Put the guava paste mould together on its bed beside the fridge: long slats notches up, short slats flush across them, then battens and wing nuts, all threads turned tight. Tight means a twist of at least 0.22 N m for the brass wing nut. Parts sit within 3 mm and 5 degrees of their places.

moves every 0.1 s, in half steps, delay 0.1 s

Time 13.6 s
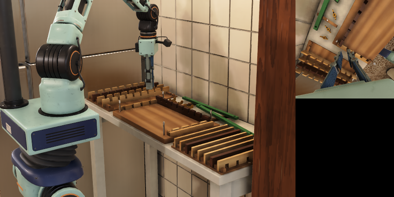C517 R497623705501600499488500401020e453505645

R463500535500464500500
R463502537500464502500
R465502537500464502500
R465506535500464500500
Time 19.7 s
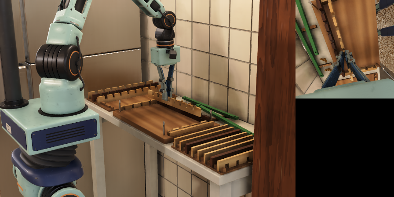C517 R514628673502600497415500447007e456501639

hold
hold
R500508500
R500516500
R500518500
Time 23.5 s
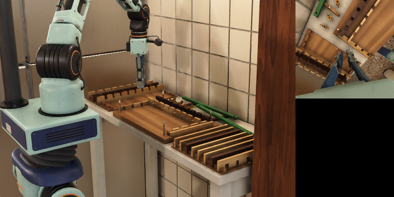C517 R488623710500600499495499400016e450506647

R464500549502464500500
R465502547502464500500
R467506546500464500500
R467510546500466500500
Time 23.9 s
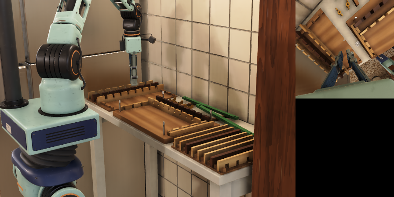C517 R480624721500600499522499403016e449510652

R467518548502466500500
R464528549502464500500
R467532546502468500500
R473532539500472500500
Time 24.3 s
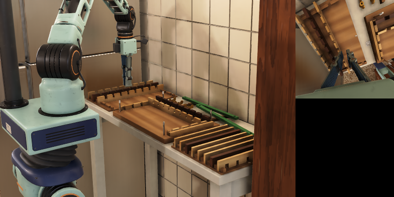C517 R473629731500600499546499411016e449516658

R482522525502482500500
R491512510502492500500
hold
hold
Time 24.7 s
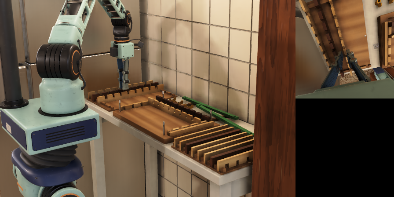C517 R471632735500600500554500416016e449519661

R502508500
R502516500
R502524500
R500524500500500498500
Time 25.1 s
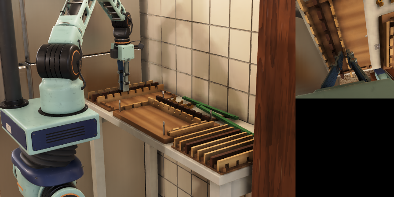C517 R471635735500600500554500416016e450521662

R500522500
R500518500
hold
hold
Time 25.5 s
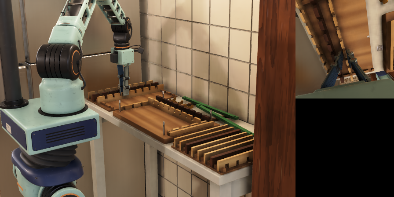C517 R471639735501600500554499416016e449522663

hold
R500500500
R500500500500500500484
R500500500
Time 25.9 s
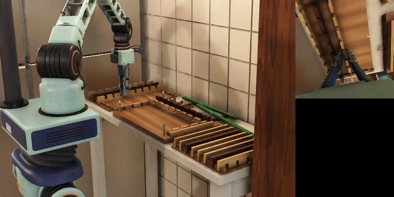C517 R471639734501600500554499416014e449522663

hold
hold
hold
hold
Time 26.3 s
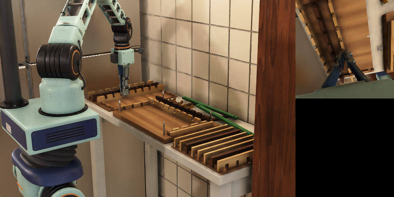C517 R471639735501600500554499416007e449522663

R500496500
R500480500
R500458498500502500500
R507440487500510500500
R514432473500518500500
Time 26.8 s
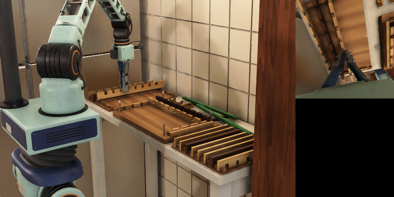C517 R472629733501600500550500413007e449518660

R522436456498526500500
R529448445498534500500
R529468445498538500500
R528484449498538500500
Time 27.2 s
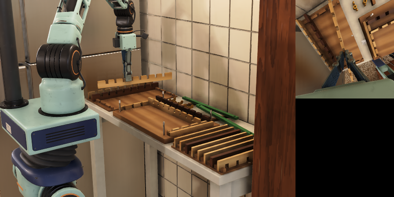C517 R478619722501600500526499403007e448508651

R528496449498536500500
R528500447500536500500
R529500443500538500500
R529500445498538498500
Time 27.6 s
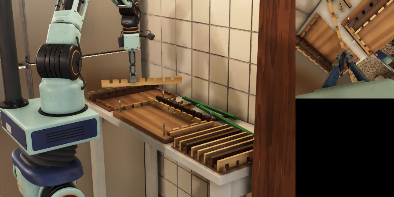C517 R483619711501600500501500400007e448503645

R528500447498536498500
R528500447498536500500
R529500445498536500500
R531500444498538500500
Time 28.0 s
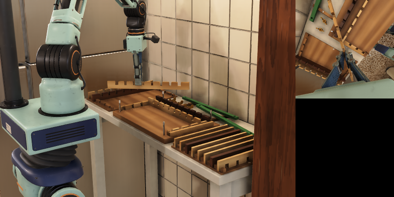C517 R489619699502600498474499403007e448500640

R529500445500538500500
R529500445500536498500
R529500445498536498500
R528500447498536500500
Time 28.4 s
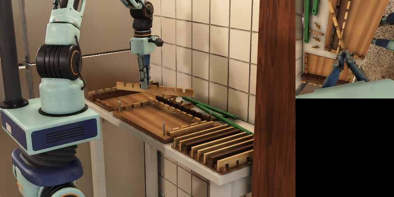C517 R496619686502600498445499417007e448497635

R528500447498536500500
R529500445498538500500
R529500445500538498500
R528502447500536498500
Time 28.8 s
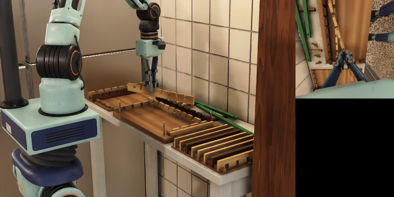C517 R502619676502600497426500433007e449495631

R525514454498530500500
R518530467498522500500
R510542482498512500500
R503540495
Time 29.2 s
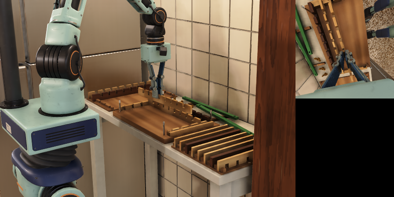C517 R506625668501600496416499447007e451496633

R500522500
R500506500
hold
hold
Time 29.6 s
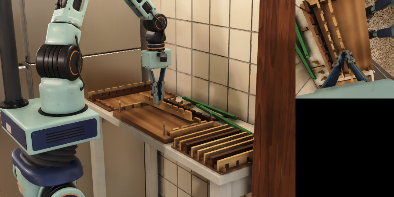C517 R506628668502600496416499447007e452497634

R500510500502500500500e498506508
R500518500e502508511
R500520500
R500514500
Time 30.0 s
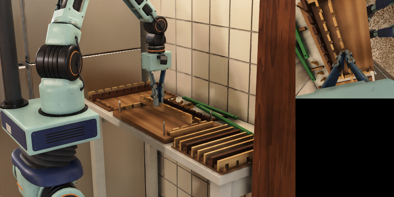C517 R506631668501600497415500447007e453498636

R500508502
R497504503
R497508503502502500500
R500512502504502501500
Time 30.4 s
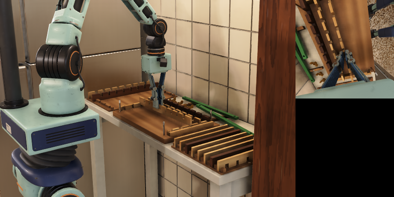C517 R506633668502600497415500447007e453499637

R500516502503500503500
R500516502
R500512502
hold
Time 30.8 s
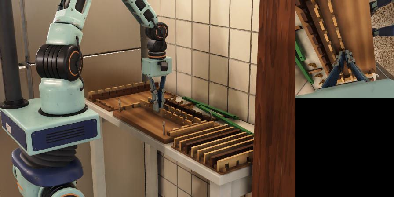C517 R506635668500600499415500447007e455500637

hold
R500506502500500500510
R500506502500500500509
R500504500
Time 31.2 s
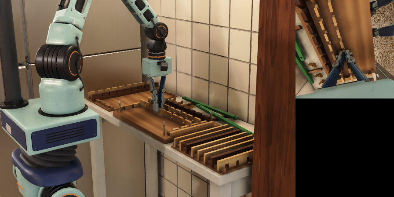C517 R506636669500600499415500447016e455500638

hold
R500488500
R500472502
R492458517500492500500
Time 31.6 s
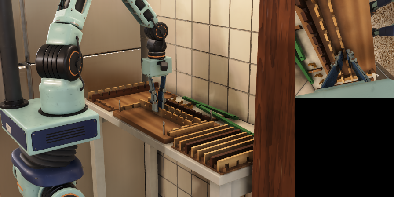C517 R506632669500600499416500446016e454499636

R479456538500478500500
R466462558500468500500
R460472567500466500500
R462480567500466500500
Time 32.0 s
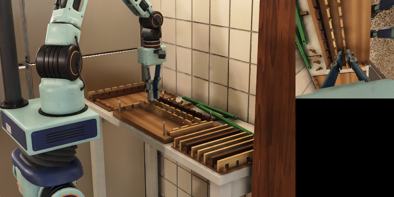C517 R500625680501600499428500431016e450497635

R463488565500464500500
R463494565500464500500
R462498567500464500500
R462500567500464500500
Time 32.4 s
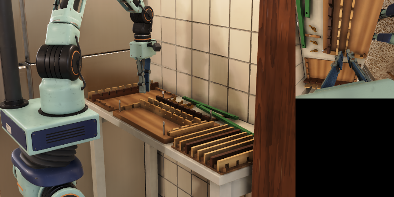C517 R491623696501600499452500412016e447500640

R464500568502464500500
R462500567502464502500
R462500567500464500500
R462500567500464500500
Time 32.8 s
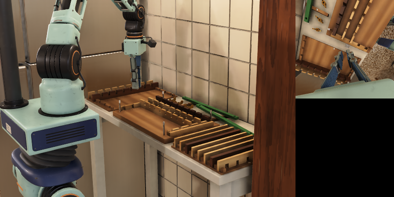C517 R484623709501600499475499403016e447504646

R462500567502464500500
R463500565502464500500
R465500566502466500500
R462500569502464500500
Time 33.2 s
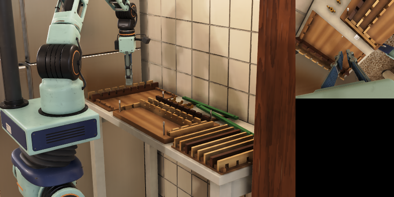C517 R474623725501600499505499400016e446510653

R464502568500464500500
R465504566500464500500
R463510565502466500500
R462518567502466500500
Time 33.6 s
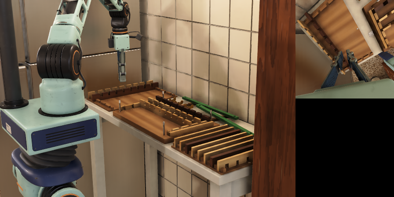C517 R466624740501600499531499405016e445519661

R462530569502464500500
R467536562502466500500
R472534551502474500500
R482524533502484500500
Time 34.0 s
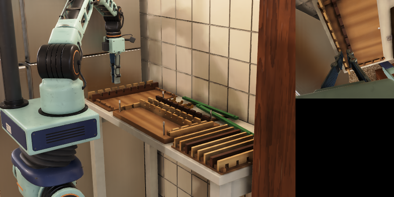C517 R460631751501600499551499414016e445533670

R493512515502492500500
hold
hold
hold
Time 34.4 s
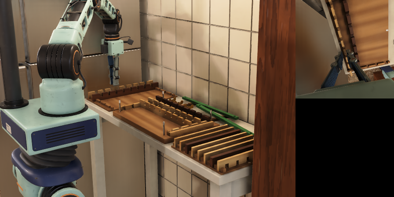C517 R459632753500600500554500416016e444535671

R500508500
R500516500
R500522500
R500524500
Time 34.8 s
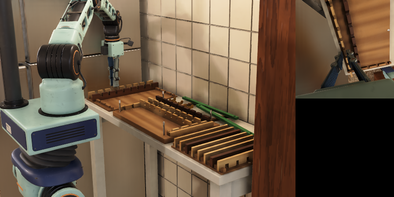C517 R459636753500600500554500416016e445536671

R500522498
R500518498
R500510500
hold
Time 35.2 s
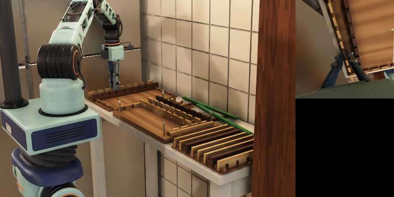C517 R459639753500600500554500416016e445538672

hold
hold
R500498500500500498484
hold
R500500500500500500500
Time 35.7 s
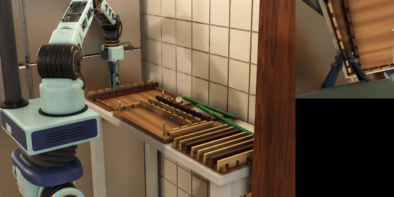C517 R459639753501600500554500416009e444537672

hold
hold
hold
R500490500
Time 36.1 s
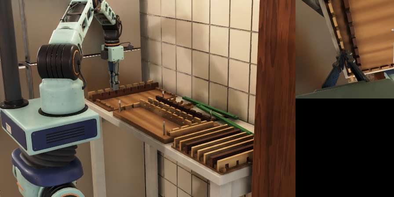C517 R459639753501600500554500416007e444537672

R500470500
R504448491500504500500
R511434472500512500500
R519432453500522500500
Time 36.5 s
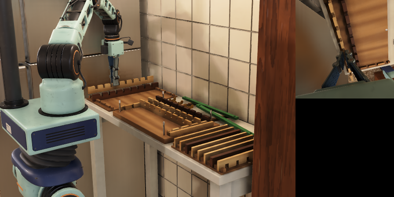C517 R460629751501600501550500413007e444530668

R527438436498532500500
R531458427498536500500
R533480426498536500500
R533492426498538500500
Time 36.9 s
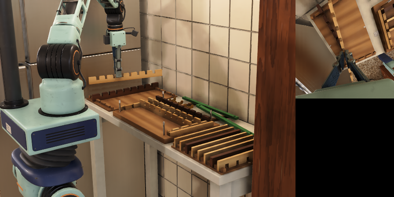C517 R467620734501600500523500403007e444514657

R531498427498538500500
R531500425498538500500
R531500425498536500500
R531500425498536500500
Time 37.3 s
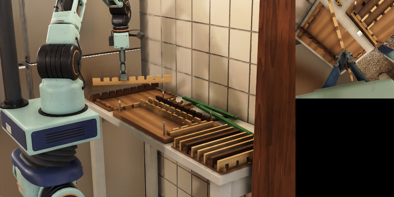C517 R473619720502600500498500400007e444506648

R531500425498536500500
R533500426498538500500
R533500426498538500500
R531500427498536500500
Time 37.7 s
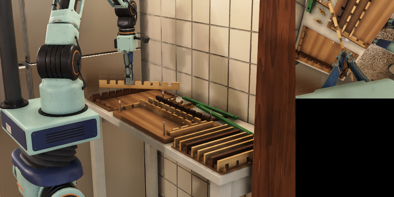C517 R480619703502600499470500405007e444499640

R531500427498536500500
R531500427498536500500
R533500426498538500500
R533500426498538500500
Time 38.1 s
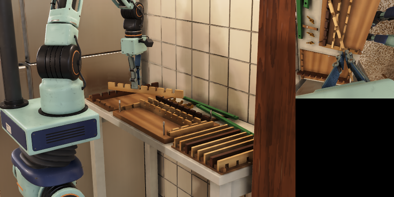C517 R488619685501600498442499419007e445495633

R531500425498536500500
R531500425498536498500
R533500426498538498500
R529508435498534500500
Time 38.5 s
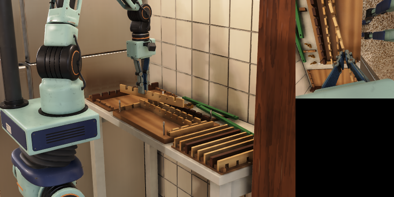C517 R495620669502600498422500438007e445492626

R524524448500526500500
R516536465500518500500
R505540485
R501532496
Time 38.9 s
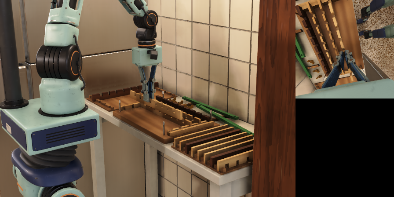C517 R497627663501600497415499447007e448493627

hold
R500502500
hold
hold
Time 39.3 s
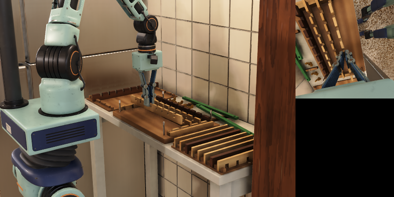C517 R497628663501600497415500447007e449493628

R500508500498500500500e493506513
R500514500e496508518
R500516502498500498500
R500514500
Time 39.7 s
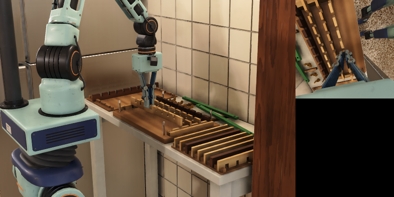C517 R497631663502600496415500447007e448495631

R498510502
R497506503
R500506502502500502500
R500510502503500503500
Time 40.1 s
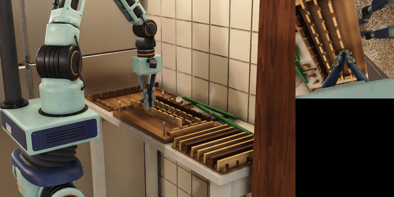C517 R497633663501600497415500447007e449495632

R500516500
R500516500502500500500
R500510500
hold
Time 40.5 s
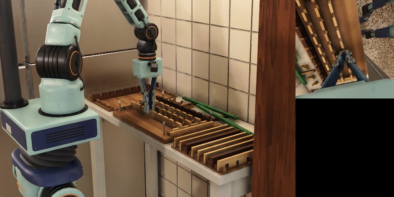C517 R497635663501600499415500447007e451496633

hold
R500506502500500500513
hold
hold
hold
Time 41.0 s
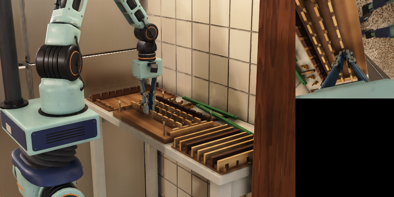C517 R497636663501600498415500447020e451497633

R500488500
R500470502
R495460515500492500500
R486458536500480500500
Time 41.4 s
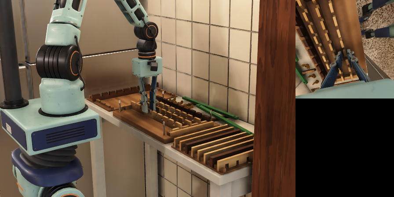C517 R497630664501600499417500445020e449494630

R477464554500470500500
R473470566500464500500
R471480565500464500500
R473490564500464500500
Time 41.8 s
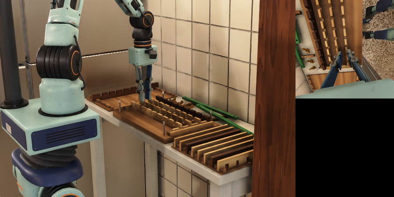C517 R491624677501600499433500426020e446494631

R476496562500464502500
R475498564500464502500
R475500564500464500500
R473500564502464500500
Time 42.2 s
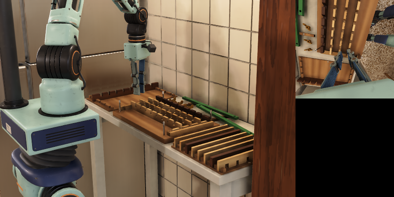C517 R486623691501600498455499410020e446497637

R473500564502464500500
R474500562500464500500
R475500566502464500500
R473500566502464500500
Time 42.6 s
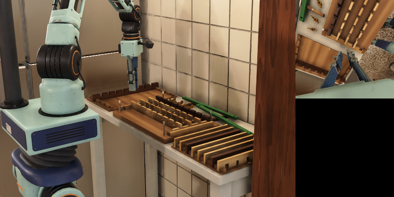C517 R481623703501600499478499402020e446502643

R475500564502464500500
R473500566500464500500
R473500566500464500500
R473500564502464500500
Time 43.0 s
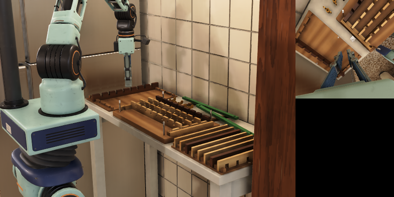C517 R475623719501600499508499400020e446507650

R476504562502464500500
R476510562502466500500
R475520564502464500500
R475530564502464500500
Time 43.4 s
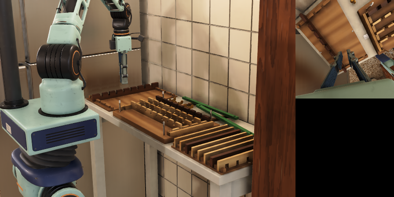C517 R470625732501600500532499405020e447516658

R476534560502468500500
R480532551502474500500
R487522532502482500500
R495510513
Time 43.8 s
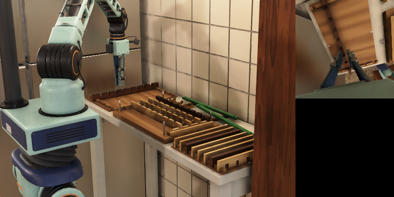C517 R465632743501600500552499415020e447526665

hold
hold
hold
R500508500
